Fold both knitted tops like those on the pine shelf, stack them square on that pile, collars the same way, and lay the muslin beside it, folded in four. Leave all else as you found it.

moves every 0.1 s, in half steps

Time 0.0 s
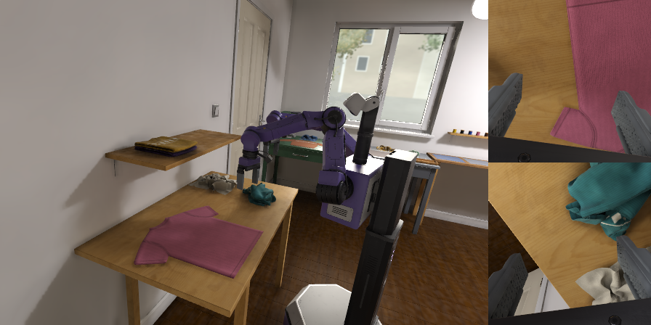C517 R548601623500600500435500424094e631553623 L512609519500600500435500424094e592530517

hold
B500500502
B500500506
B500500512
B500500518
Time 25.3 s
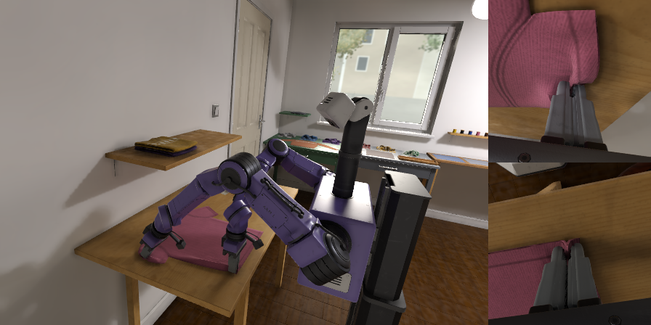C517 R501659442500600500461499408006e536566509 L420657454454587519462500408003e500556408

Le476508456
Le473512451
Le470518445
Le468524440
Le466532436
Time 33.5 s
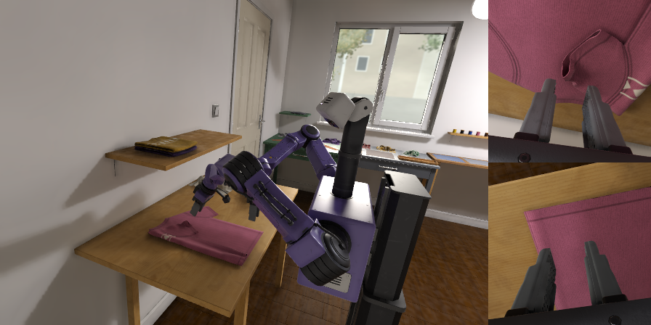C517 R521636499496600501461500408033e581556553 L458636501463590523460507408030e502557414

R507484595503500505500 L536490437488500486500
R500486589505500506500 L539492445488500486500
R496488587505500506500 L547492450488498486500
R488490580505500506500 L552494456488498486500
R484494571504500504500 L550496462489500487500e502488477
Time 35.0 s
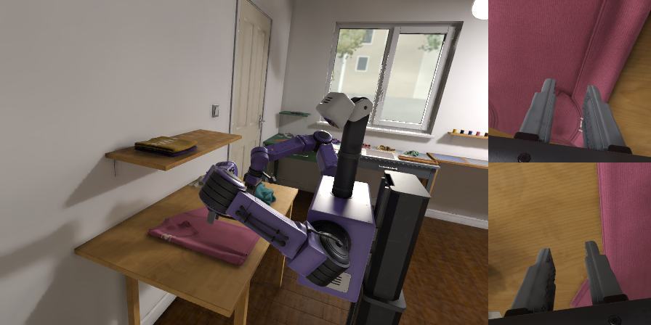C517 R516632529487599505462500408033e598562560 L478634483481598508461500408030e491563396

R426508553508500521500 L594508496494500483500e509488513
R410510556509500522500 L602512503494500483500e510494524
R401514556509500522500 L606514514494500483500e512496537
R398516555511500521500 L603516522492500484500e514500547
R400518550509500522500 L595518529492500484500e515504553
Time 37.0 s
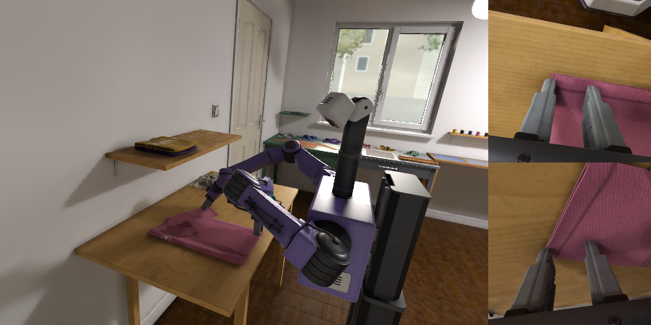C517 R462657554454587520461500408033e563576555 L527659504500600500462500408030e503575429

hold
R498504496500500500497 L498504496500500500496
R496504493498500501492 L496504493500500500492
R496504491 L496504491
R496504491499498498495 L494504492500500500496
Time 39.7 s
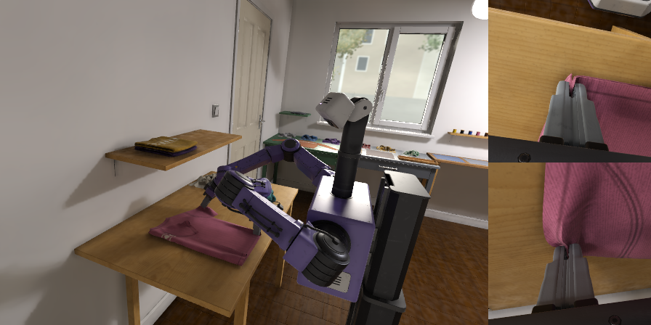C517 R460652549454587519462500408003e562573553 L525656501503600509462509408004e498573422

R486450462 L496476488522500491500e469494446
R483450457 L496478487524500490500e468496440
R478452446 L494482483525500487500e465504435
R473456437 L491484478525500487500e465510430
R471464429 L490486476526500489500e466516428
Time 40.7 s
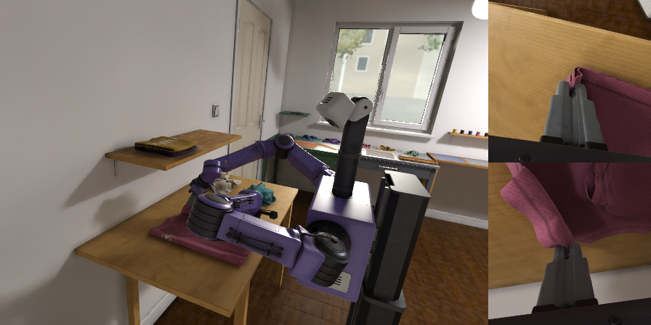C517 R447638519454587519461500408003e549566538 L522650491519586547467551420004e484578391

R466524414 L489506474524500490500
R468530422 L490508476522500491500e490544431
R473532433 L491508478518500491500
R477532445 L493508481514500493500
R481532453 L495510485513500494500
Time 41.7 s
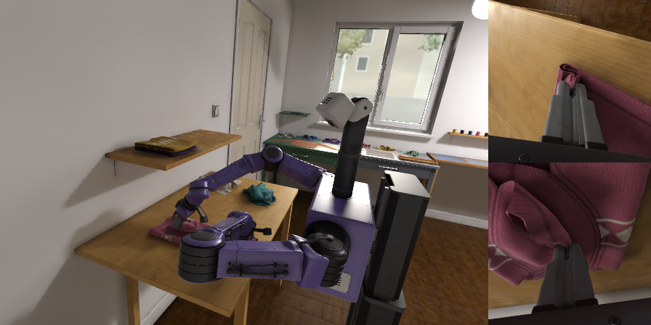C517 R438652496454587519462500408003e535576520 L518654484527571565473570434004e482592371

hold
R501500502
L500500500
hold
R500500500500500500510 L500500500500500500510
R499500498500500500506 L500500500495500503504
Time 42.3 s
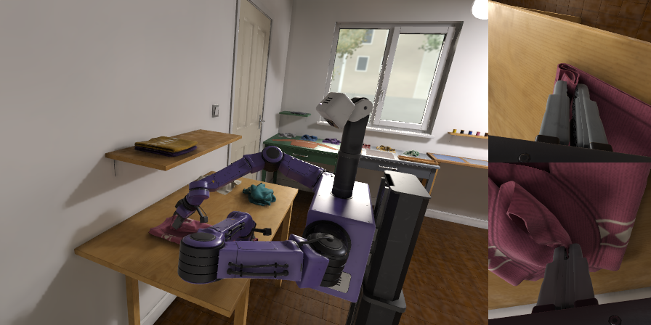C517 R438652496454587519462500408010e535577520 L519654484527571565473570435014e482592370

R499500498498500501504 L499500498488500504497
R497500495 L497500495485500505506
R497500495498500501513 L496500493483500506508
R497498490498498501500 L497502490483500506500e501478520
R496498488496498502497 L495502489482500509500e501478520
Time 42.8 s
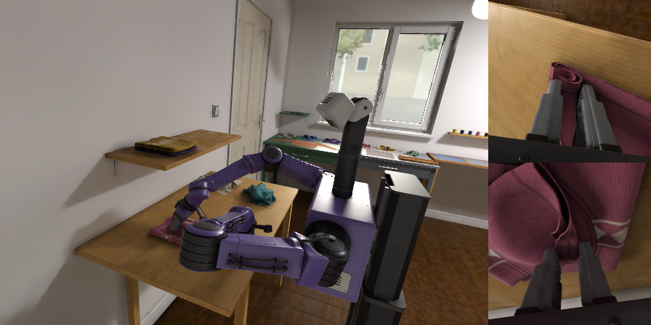C517 R438652495453587518462498408022e535577520 L518654483524579557470562427020e482587374

R496500487 L496502487478500509500e503472528
R495502485496500502500 L492504484472500512500e504464536
R495502480496498502500 L492506479469500513500e506460539
R493502477496498504500 L489506474467500514500
R492502475496498504500 L489504474467500514500
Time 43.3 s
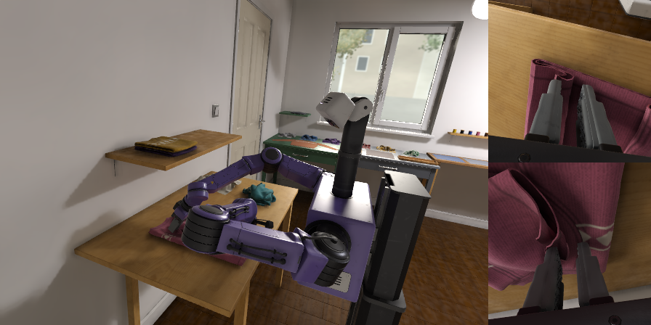C517 R436652491452586515463495407019e534578519 L516656478516591539465542416020e483580381

R492502475 L489504474468500512500
R492502475496500502500 L491504478472500512500
R492502475496500502500 L492502479474500511500
R492500475496498504500 L496500482476500510500
R492498475 L494498483478500509500e511480530
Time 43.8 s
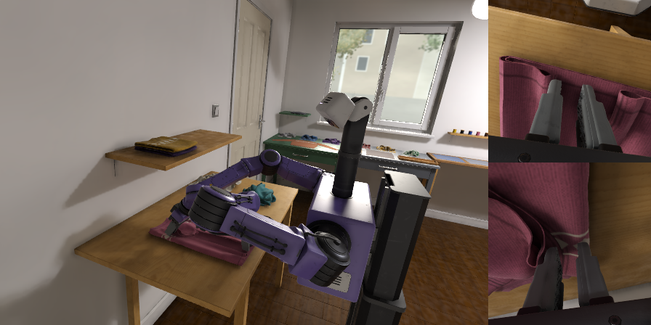C517 R434653486450586512464492407019e533580516 L514656473507598518462519409020e486571389

R494496479497498504500 L494500483478500509500
R498494483496500502506 L492496479479502508505
R512478492494508496500 L488482472483510506500
R527458500491518491505 L487460466487520506510
R546430506489524487500 L485432456491524504500e509472455
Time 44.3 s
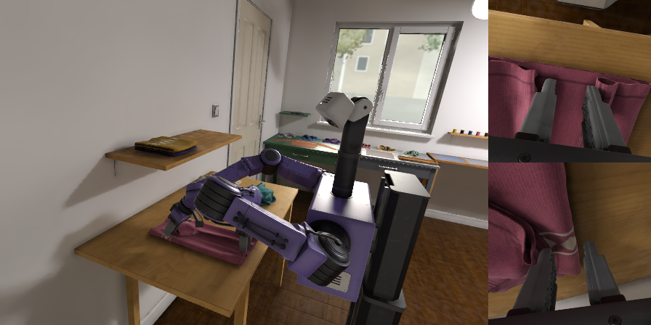C517 R435650483450586510462489408031e533578516 L512654469502600504459505409030e488566391

R557418507488524486500 L486416453493526504500e512470443
R544436507 L489436465495518503500e510480457
R522470504 L495468485
hold
R499502503499502498500
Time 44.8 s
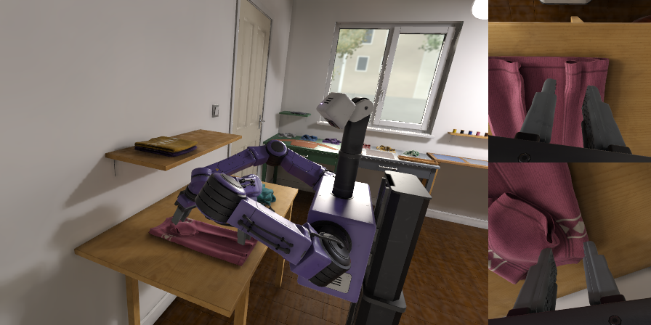C517 R443638484457590511450486415030e537570519 L510642462500600500446500416030e490562384

R500500500
hold
hold
hold
R521494514491528500500 L495494489500510500503
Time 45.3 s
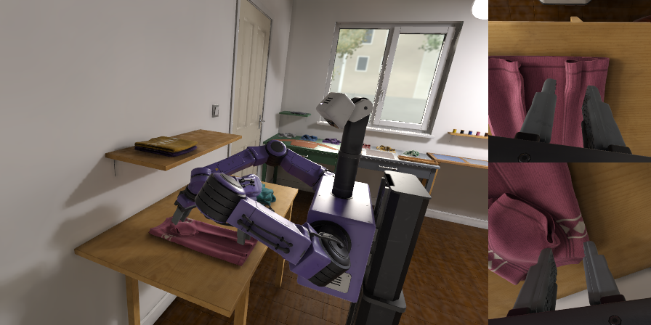C517 R443638484458590511449486415030e537570519 L510642462500600500446500416030e490562384

R540486527481554498503 L491490478500520500504
R555480535474574497500 L489486470500526500500
R557480534473578496500 L491486469500526500500
R556484532473578496500 L488488472500526500500
R555486530474578497503 L488488472500528500503
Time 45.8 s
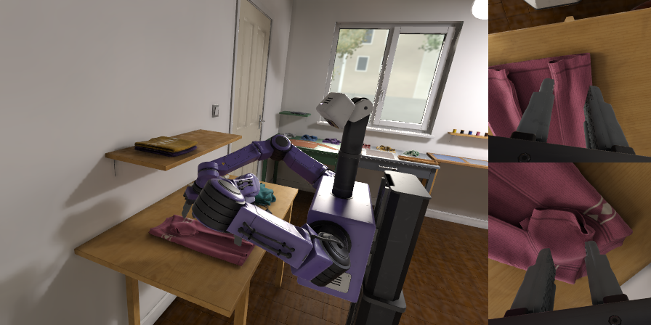C517 R454634491466593514414475455033e543564525 L507639456500600500432500427034e490564376

R556488528474578497500 L490490476500528500500e496516469
R557490525472580498500 L491490478500528500500e496516473
R556492523471580496500 L493494481498526501500e496514479
R555494521471578496504 L493494486498526501503e498510483
R555496520473578496500 L496496491500526500500
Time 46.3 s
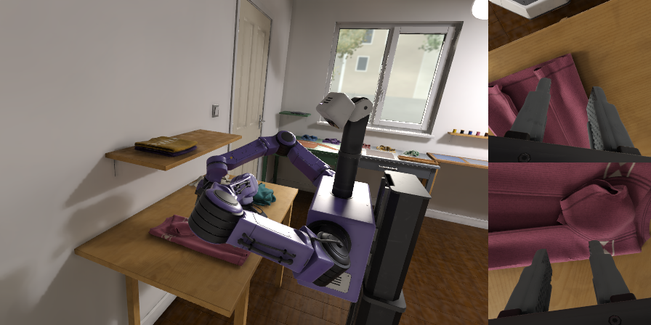C517 R467632496476596512406474519040e550561533 L505637451500600500418500443040e489567370

R553496516474576497500 L496496493500528500500
R552500514479576497500e530490528 L500500496498528501500
R551500513483576497500 L501500497499528503500
R551504513486578498500 L502502499499526503500
R553504512487578500500 L502502499501526502500
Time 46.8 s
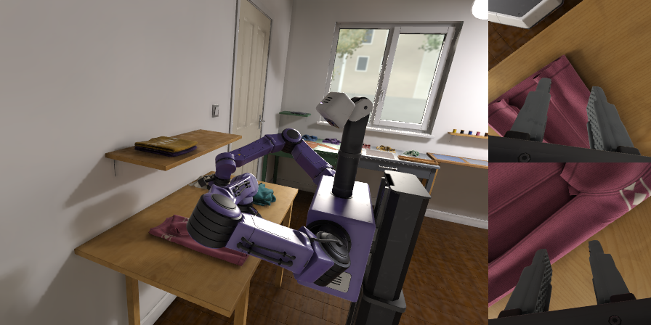C517 R479632500483598508435482574040e557559540 L505637450499600500407499463040e488568369

R555508511487576500500 L502504499501526502500e495514498
R555508511488576499500 L504504498502528504500
R553510507488576499500 L504504498500528504500
R550510506488576499500 L504504498499528503500
R550510502487576500500 L502506499499526503500
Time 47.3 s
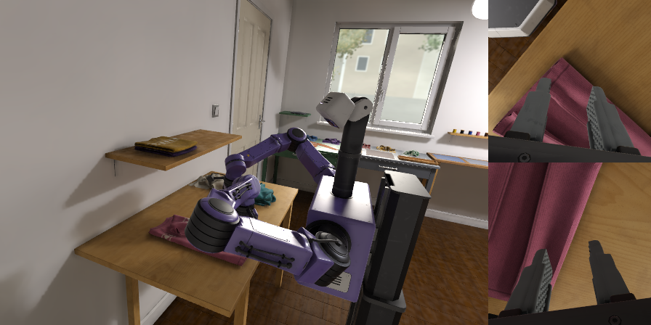C517 R491634501487599508489491599040e564559546 L506638450497600501401497484040e487571369

R549512500487576500500 L502506499501526502500e495518498
R548514494487576500500 L502506499502526504500
R547514490487578500500 L502508499501526502500
R544514485489582501500 L503508501499526503500
R545516482490588503500 L502510504500524504500
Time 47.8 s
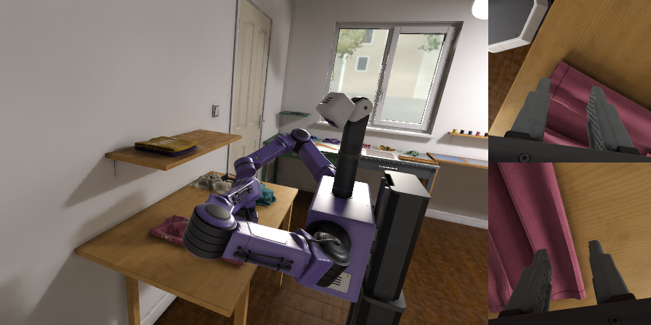C517 R502637500490599504549501587040e569560550 L506639449495600502400495505040e486574368

R544520480490592503500 L503514505500522504500
R545522478490592503500 L503518505500520504500
R544524476490592503500 L502520508499522503500
R545526473490592503500 L503522510499522503500e491522513
R544530471490594503500e495502498 L504524513499522503500e490524516
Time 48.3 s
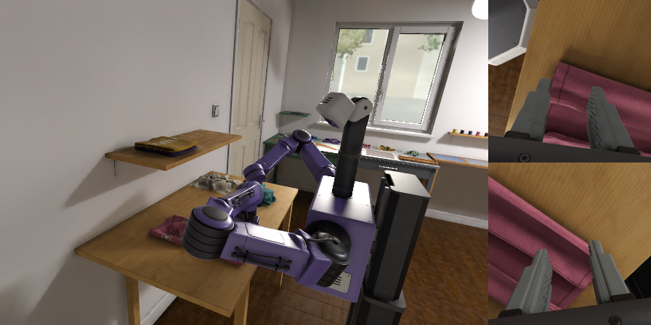C517 R512642495490599504594508532040e571562552 L506643451493600503403493523040e485577371

R542532468490592503500 L504524513500522504500e491522518
R542532463490592503500 L505526515500522504500
R540532464492588502500 L504526513500520504500
R528522475494560501500 L503518510
R512510487496530502500 L500508504501506502500
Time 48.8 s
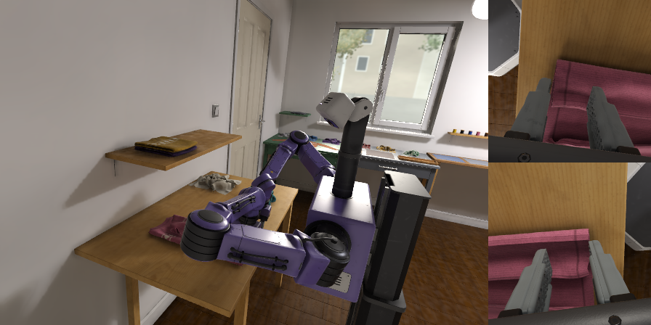C517 R521649487491599505593510465040e567563551 L507649454490599503408490538040e483581375

hold
hold
hold
R501516502 L502516499
R503532501 L501532497
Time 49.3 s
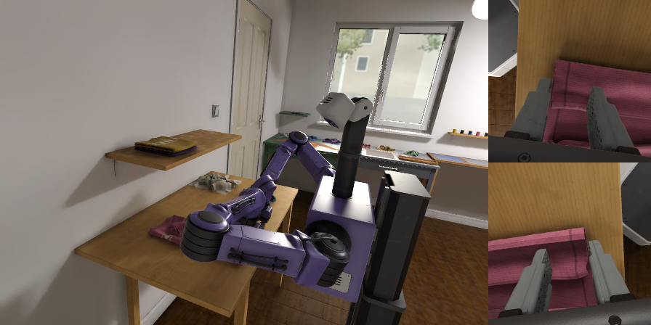C517 R521651487490599504592511461040e567564551 L508651454490599504408489538040e483581375

R503540501 L501540497
R503534501 L501534497e495528503
R500526500 L502526499e496520500
R500518500 L500518500e497514499
R500514500 L500514500e499508503
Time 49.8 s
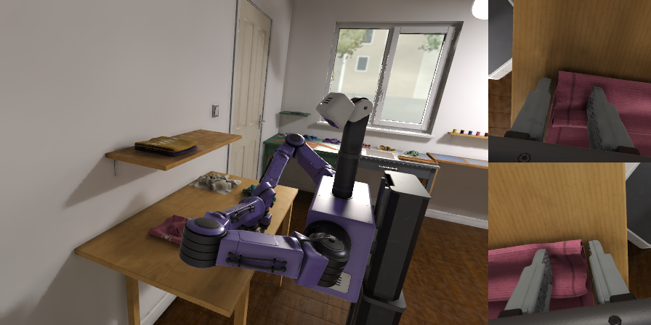C517 R521657487490599504592511462040e564567551 L507657454490599504408489538040e482586375

R500512500 L500512500
R500510500 L500510500
hold
R500506500 L500504500
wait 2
R496506502500500500495 L496504502500500500496
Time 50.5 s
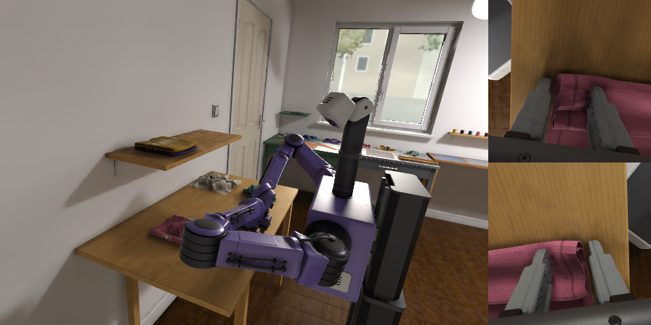C517 R521658487490599504592511462040e563567551 L508658454490599504408489538039e482587376

R493504504500500500491 L493504504500500500491
R487504506 L488504504
R487504506500500500495 L488504504500500500496
R489504505 L488502504
R491502504500500500495 L489502505500500500495
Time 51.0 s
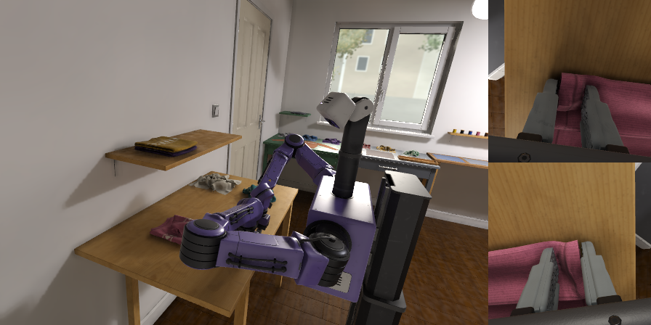C517 R520659488490599504592510462026e563567551 L506659454490599504408489538027e482587376

R490502503 L491502504
R493504504500500500495 L493504504500500500495
R495504503 L493502504
R496504502500500500496 L495504503499500498495
R495504503 L495504503
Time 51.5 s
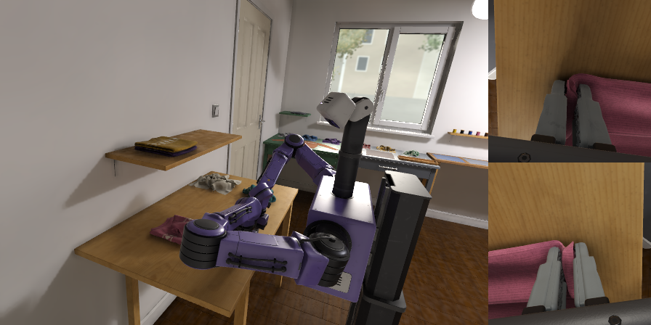C517 R518658488490599504592511462014e563567551 L505658455490599504408489538013e482587376

R496504502501500497497
R496504502 L496504500
hold
R498504501500500500500
R498504501500500500497 L498504501500500500496
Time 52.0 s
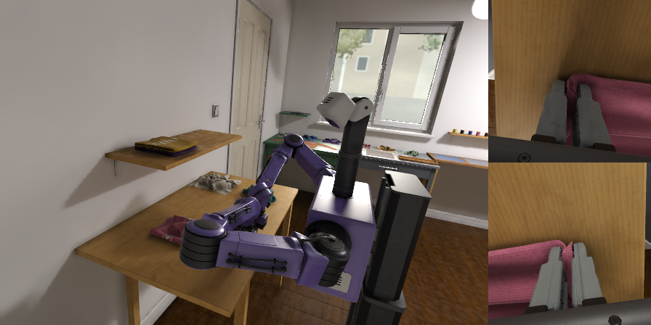C517 R518658489491599504592510462011e563567551 L504658455491599504408490538013e482587376

hold
hold
hold
L498504501500500500495
L498504501500500500495
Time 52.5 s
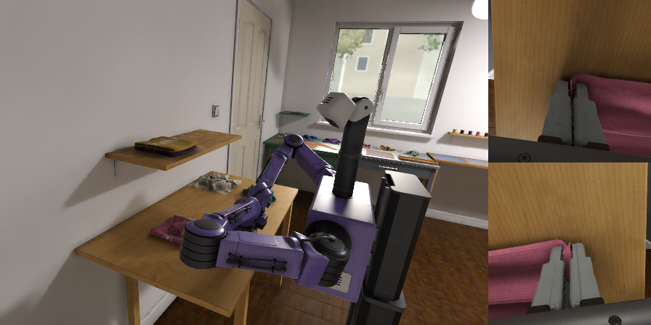C517 R518658489490599504592511461009e563567551 L504658455490599504408489538006e482587376

hold
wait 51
R504494500 L502494499
R508484498 L507484496499500498500
R512472496499500498500 L511472495e504488498
R514466493 L514466493499498498500
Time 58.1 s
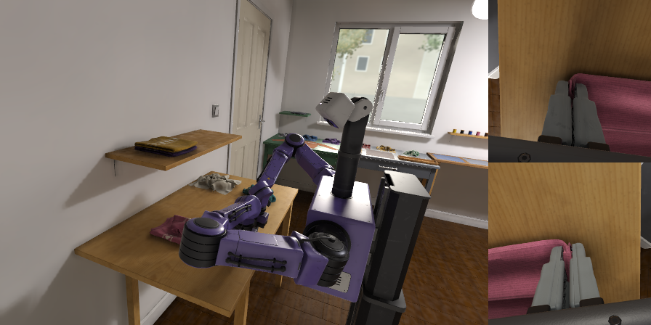C517 R519656488491599504592510462008e564566551 L505656455491600504408490539006e482586375

R516462492499500498500 L516462492499500498500
R518460491 L517460494499500498500
R521456492498500496500 L521456492498500496500
R524452490497500495500 L524452490497500495500
R529450490497500495500 L528448488497500495500e509470496
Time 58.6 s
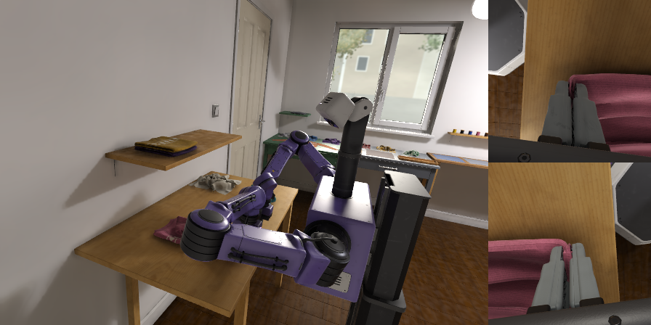C517 R523646486493600503592508461008e569563552 L509646453493600503408492538006e484579374

R530446487499498494500 L530446489497500495500e509470496
R530444487499500494500 L530446489497500495500e511468495
R526444489499500494500 L526444489497500495500e513468494
R522446491497500495500 L524446490497500495500e513468494
R521450492 L521448492e513470494
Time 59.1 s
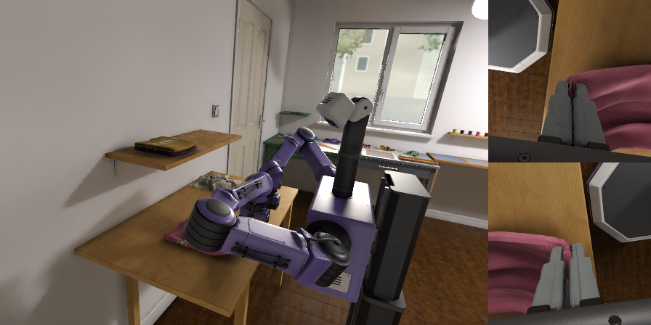C517 R529634484497600502592504462008e574559552 L516633451497600502408496538006e486572372

R517450494498500496500 L517450494498500496500e513470496
R517452494498500496500 L515450495498500496500e513474496
R513452496497500495500 L513450494497500495500e513474496
R511454495 L511456495e512478496
R505468497 L507470496
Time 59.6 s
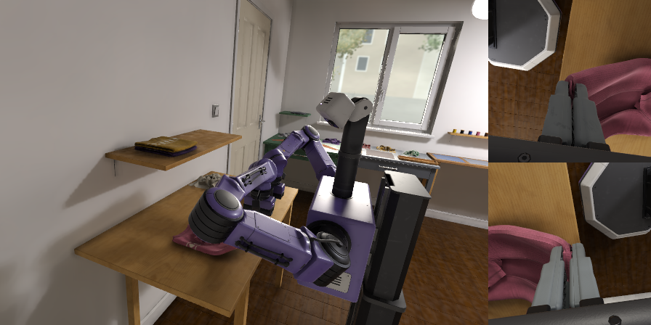C517 R533622483499600500592501462008e579556552 L519622449500600500408499539006e489566371

hold
hold
hold
hold
L500500500
R502500499
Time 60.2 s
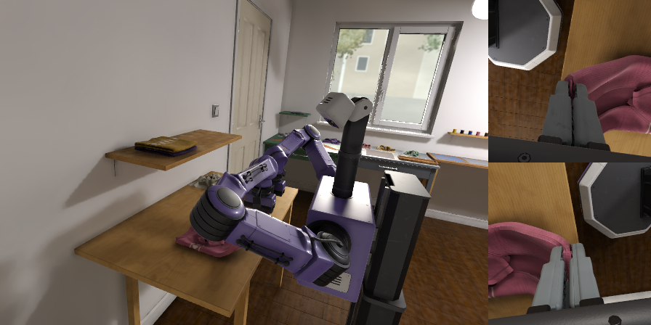C517 R533620482500600500592500462008e579555552 L519620449500600500408500538006e490565371

hold
hold
R500500500
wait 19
R481488507 L481488507
R462476517 L461476515
R443472524 L443472524
R433476527 L433476527e496506513
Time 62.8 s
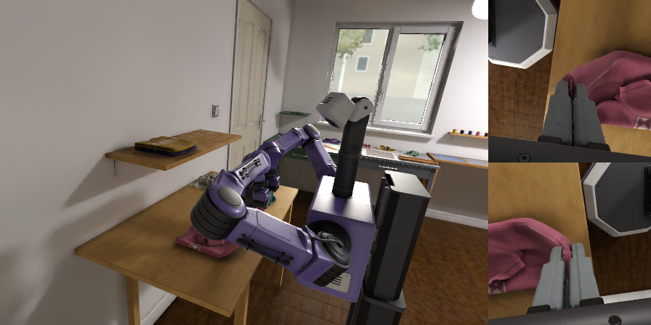C517 R526617485500600500592500462008e579555551 L512617452500600500408500538006e490564371

R419482531 L420482533e491512518
R409488537 L409488537e487518524
R402492540 L402492540e488516530
R400496541 L400496541e488516535
R407502538 L407502538e489518532
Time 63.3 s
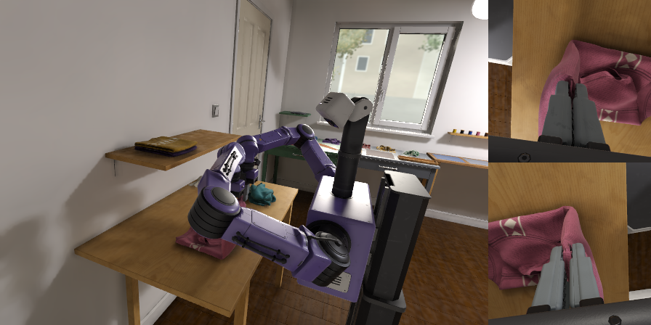C517 R505614494500600500592500462008e571554547 L491614461501600500408501539006e487568377

R417510535 L416510533e489520532
R426518530 L426518530e489524532
R431526528 L431526528e489526532
R435532526 L436532528e489528532
R439538526 L439538526e490530530
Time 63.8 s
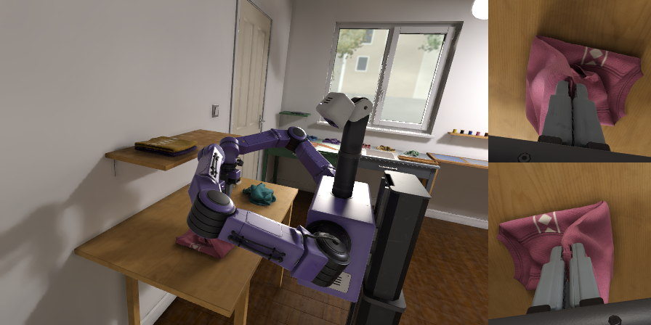C517 R490619500500600500592500462008e562557543 L476618467501600500408501538006e485573384

R443540524 L443542524e490532530
R445544523 L445544523e492534529
R445550521 L446550522e492536529
R447558520 L448556521e492542529
R452564520 L452564520
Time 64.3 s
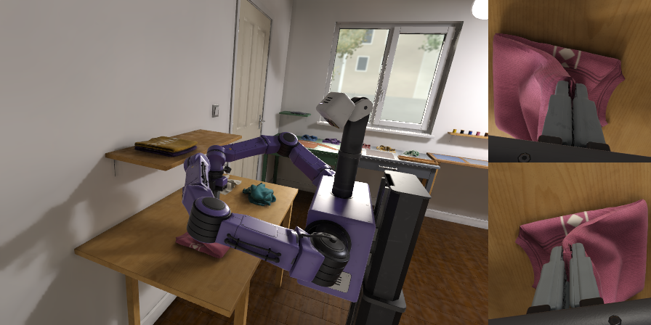C517 R476631506500600500592500462008e553564540 L462631473501600500408501538006e483581391

R457564517500500500500 L455564518
R472544512 L470546513
R487522504
R498504501501500502500
hold
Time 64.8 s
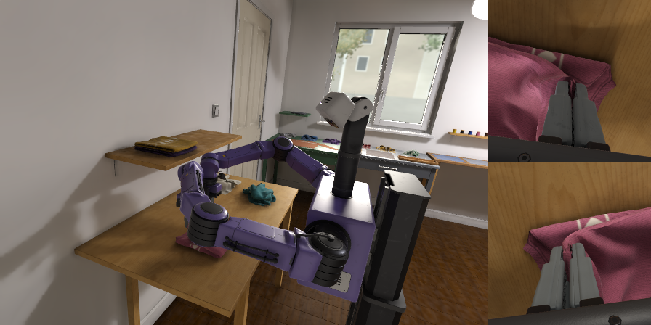C517 R471638508500600500592500462008e548569538 L457638475500600500408500539006e483586395

hold
hold
hold
hold
hold
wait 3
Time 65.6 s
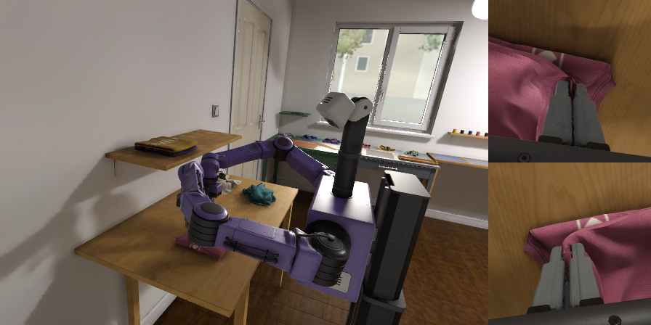C517 R471638508500600500592500462008e548569538 L457638475500600500408500538006e483586395

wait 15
R489520505 L489520505
R480540510 L479540508
R475552513 L473552509
R474548511 L475548508
R481538507 L483540506e499528516
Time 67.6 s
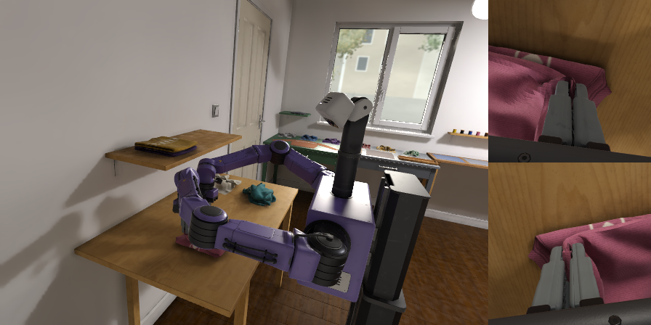C517 R468645510500600500592500462008e545574537 L454645476500600500408500538006e483590398

R488532504 L489532505
R491528504 L490528503
R491524504 L490524503
R493520504 L492520502
R493514504 L493514504500500500503
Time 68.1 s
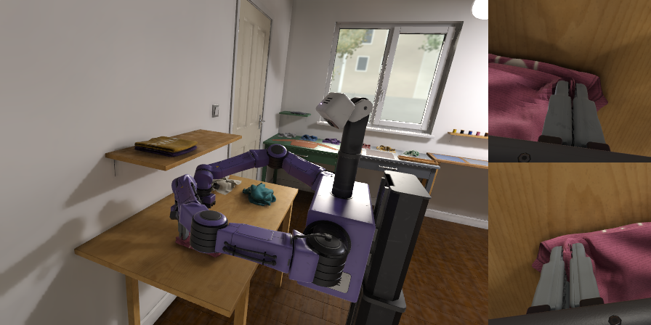C517 R465652511500600500592500462009e543578536 L451652477500600500408500538006e483594400

R493506504501500502500 L493506504501500502500
R493504504502500504509 L493504504501500502508
R492502502 L493502504502500504500
R492502502502500504508 L493500504502500504509
R492500502 L493500504502500504500
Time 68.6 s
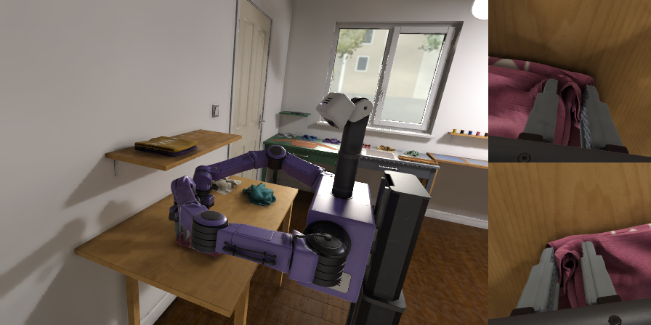C517 R463653512499600501592502462026e542579535 L449653478499600501408498539026e483595401

R495500503502500504500 L494500501502500504500
L496500502
hold
hold
hold
